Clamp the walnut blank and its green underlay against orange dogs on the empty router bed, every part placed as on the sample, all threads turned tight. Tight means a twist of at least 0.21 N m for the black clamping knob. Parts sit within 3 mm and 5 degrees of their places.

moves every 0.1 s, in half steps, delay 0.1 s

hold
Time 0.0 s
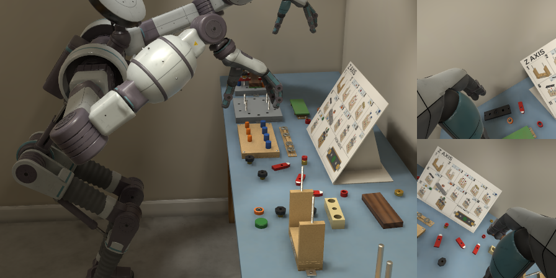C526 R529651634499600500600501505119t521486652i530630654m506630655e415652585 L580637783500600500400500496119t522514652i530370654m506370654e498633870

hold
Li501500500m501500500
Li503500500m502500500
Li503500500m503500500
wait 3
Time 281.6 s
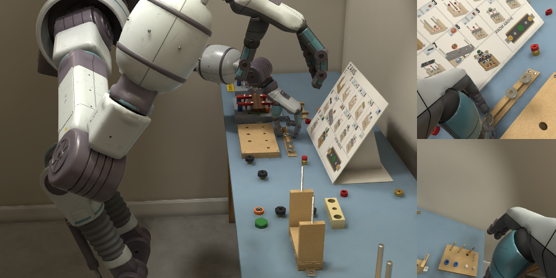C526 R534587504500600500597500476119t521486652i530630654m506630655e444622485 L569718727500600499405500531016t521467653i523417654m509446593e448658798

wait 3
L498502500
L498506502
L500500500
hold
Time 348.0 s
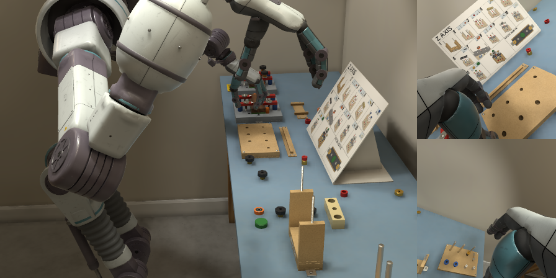C526 R534587504500600500597500476119t521486652i530630654m506630655e444622485 L533694733501600502402501518044t521476653i533413654m509412654e415660801

L497518387498504500500t500496499i500501500m500501500
L497520387t500498500i501500500m500501500
L497522387498502502500m500500501
L495524387498504502500t500496500i500501500m500501500
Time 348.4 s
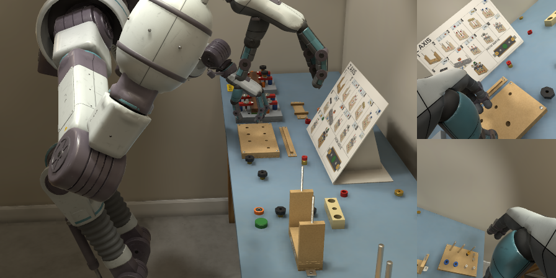C526 R534587504500600500597500476119t521486652i530630654m506630655e444622485 L533698710501600502402501520041t521473653i534413654m509412654e425676787

L497524389t500499500i500500501m500501500
L496526397m500501500
L497526407498502502500
L497526427
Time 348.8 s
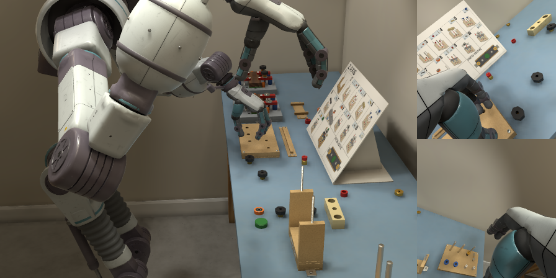C526 R534587504500600500597500476119t521486652i530630654m506630655e444622485 L532703688500600501402500522039t521472653i534412655m509413654e433688770

L497520449498502500500i500500499
L498512476
hold
hold
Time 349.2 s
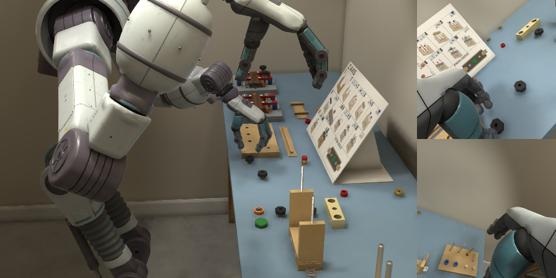C526 R534587504500600500597500476119t521486652i530630654m506630655e444622485 L532706679500600500403500523039t521472653i534413654m509413654e434692765

hold
L496514500
L494528499
L494540499
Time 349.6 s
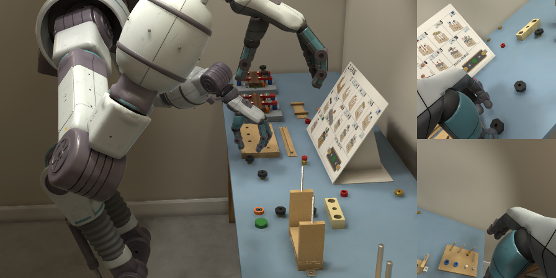C526 R534587504500600500597500476119t521486652i530630654m506630655e444622485 L532708679500600500403500523039t521472653i534412654m509413654e432692765

L498540500
L500532500
L500522500
L500512500
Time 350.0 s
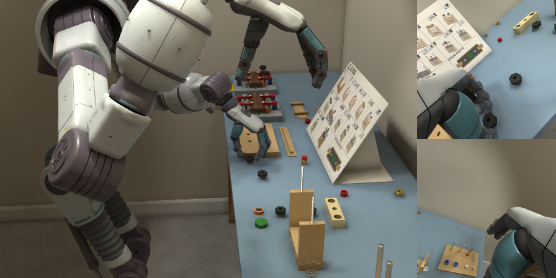C526 R534587504500600500597500476119t521486652i530630654m506630655e444622485 L531715679500600500403500523039t521472653i534412654m509413654e429692765

L500506500
L500502500
hold
hold
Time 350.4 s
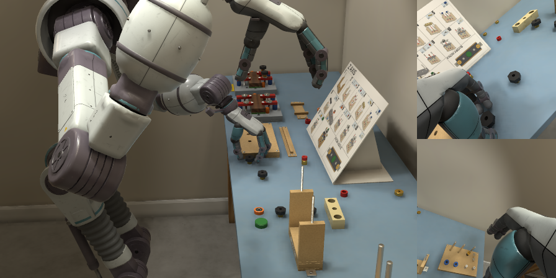C526 R534587504500600500597500476119t521486652i530630654m506630655e444622485 L531717679500600500403500523039t521472653i534412654m509413654e428692765

hold
Lt500497500i500502500m500503500
Lt500496500i500504500m500505500
Lt500496500m500505500
Lt500496500i500504500m500505500
Lt500496500i500504500m500505500
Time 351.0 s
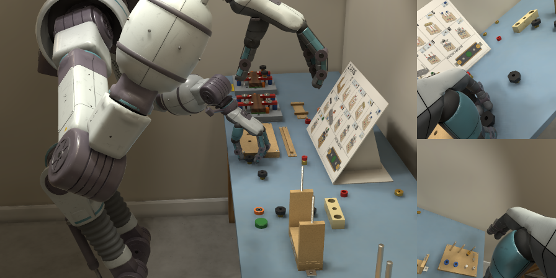C526 R534587504500600500597500476119t521486652i530630654m506630655e444622485 L531717679500600500403500523031t522468653i534416654m509418654e428692765

Lt500496500i500504500m500505500
Lt500501500i500504500m501500500
Li500504501m500499500
Lt500499499i500499500m500501499
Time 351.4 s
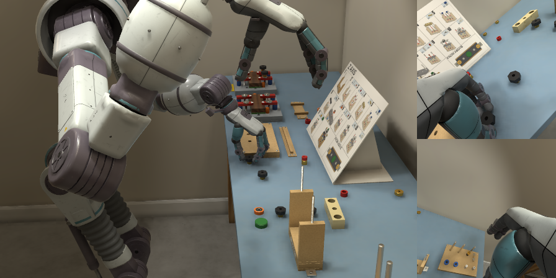C526 R534587504500600500597500476119t521486652i530630654m506630655e444622485 L531716679500600500403500523026t522467653i534421654m509420655e428692765

Lt500494499i499500499m500504499
Lt501490499i499501499m500505499
Lt500492499i499503499
hold
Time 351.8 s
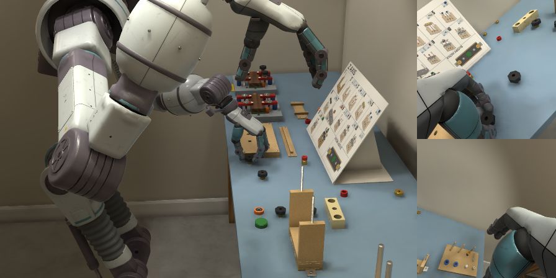C526 R534587504500600500597500476119t521486652i530630654m506630655e444622485 L531717679500600500403500523024t522465653i533420654m509421655e428692765

hold
L502484502
L503468508500498500500
L507458527500492500500
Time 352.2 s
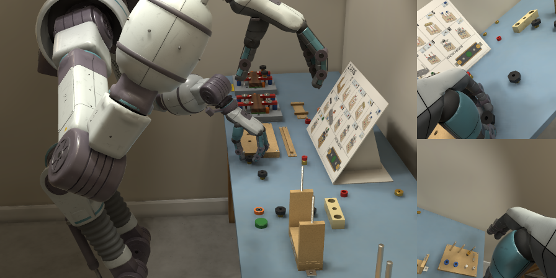C526 R534587504500600500597500476119t521486652i530630654m506630655e444622485 L531714679500600500403500523024t522465653i533420654m509421655e429692765

L512460547500486500500
L517468570500480500500t500493498m500505498
L522476584500476500500
L525478597502472502500t500492498e493478535
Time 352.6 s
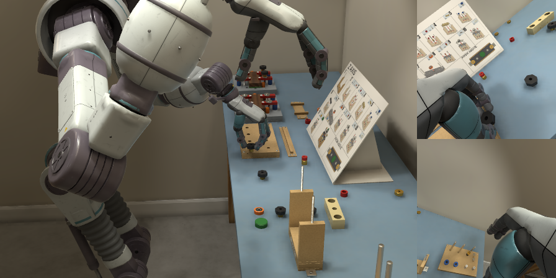C526 R534587504500600500597500476119t521486652i530630654m506630655e444622485 L534707690500600499401500512024t522465653i533420654m509421655e428689770

L526476601502470500500i500504499
L528476601502470500500t500491498m499506498
L526478601502470500500t500490498
L528478603502470500500
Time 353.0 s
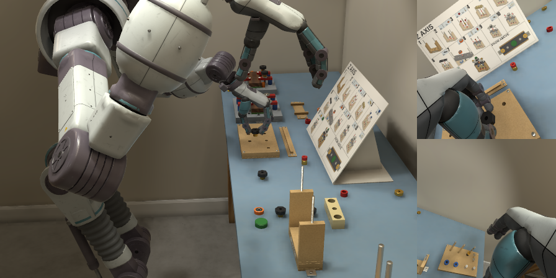C526 R534587504500600500597500476119t521486652i530630654m506630655e444622485 L539702710500600500400500491023t522465653i534421654m509421655e426685776

L526480603500470500500
L528484603502470500500
L528486605502470500500e500482522
L528488603502470500500e502482520
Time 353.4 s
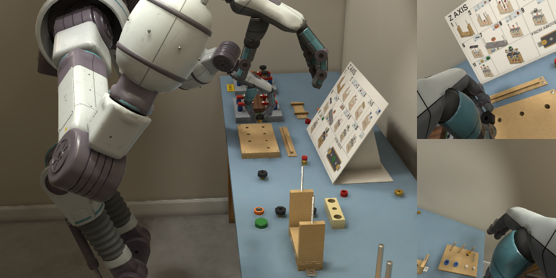C526 R534587504500600500597500476119t521486652i530630654m506630655e444622485 L545698732500600499405499470023t522464653i534421654m509421655e425682780

L526488603502470500500e502486516
L526490603502470498500e507492511
L528492603502470498500e509492511
L528496603502470500500
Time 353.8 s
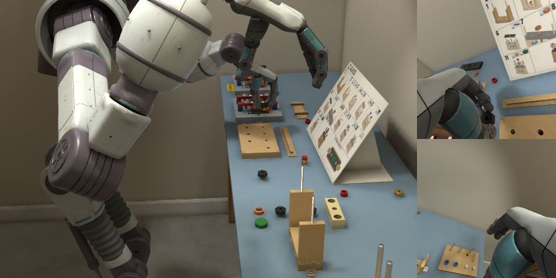C526 R534587504500600500597500476119t521486652i530630654m506630655e444622485 L550696754500600499413499450023t522464653i534421654m509421655e426679783

L528496603502470500500
L525504597502472500500
L524506587502474500500
L520508568502480500500
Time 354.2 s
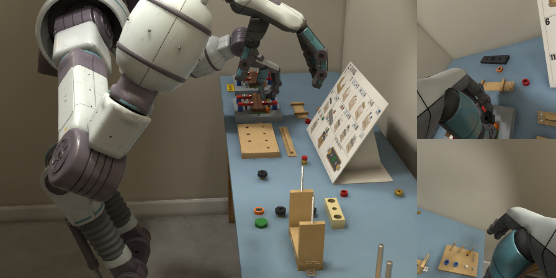C526 R534587504500600500597500476119t521486652i530630654m506630655e444622485 L556696774500600499425499433023t522464653i534421654m509421655e430678784

L514510546502486500500
L506508523
L501502506502498498500
hold
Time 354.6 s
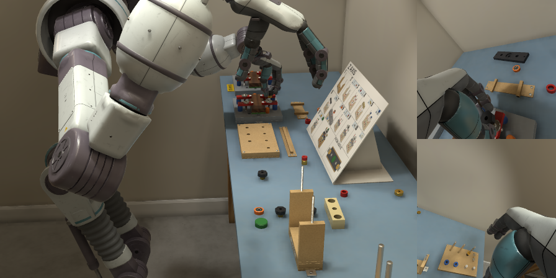C526 R534587504500600500597500476119t521486652i530630654m506630655e444622485 L558697783499600499431499427023t522464653i534421654m509421655e431678784

hold
L497502494508500503500
L495504489512500503500
L497504490
